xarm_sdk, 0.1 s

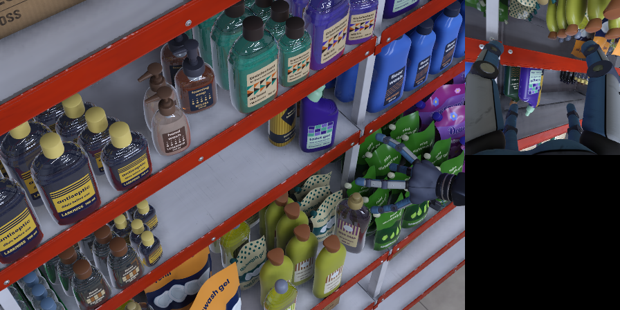R 391 173 1169, 86 37 -35, -12 82 56, 150, tips 0 -86 147, 86 0 147, 0 86 147, -86 0 147. Base. Camera -203 984 2628, 47 -33 -82, -61 -79 -4
arm.set_servo_cartesian([390.6, 172.9, 1168.6, 122.1, 48.5, 138.5])
arm.set_gripper_position(850)
arm.move_thumb(0.0, -85.9, 146.7)
arm.move_index(85.8, 0.0, 146.7)
arm.move_middle(0.0, 85.7, 146.7)
arm.move_ring(-86.0, 0.0, 146.6)
base.move(0.0, 0.0, 0.0)

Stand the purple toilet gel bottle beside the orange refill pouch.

arm.set_servo_cartesian([390.6, 176.4, 1206.8, 101.9, 30.8, 118.3])
arm.move_thumb(0.0, -85.8, 146.7)
arm.move_index(85.6, 0.1, 146.8)
arm.move_middle(-0.1, 85.6, 146.8)
arm.move_ring(-86.1, 0.0, 146.5)
